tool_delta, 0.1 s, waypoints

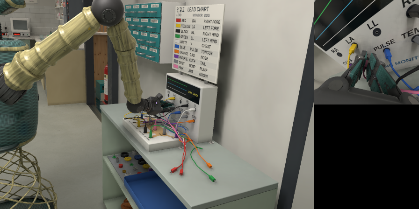R 82 447 1446, 73 23 64, 28 76 -59, 11. Base. Camera 1328, 1 29 96, 100 -4 0

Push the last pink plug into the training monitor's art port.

R504500509500501499489 B500500500
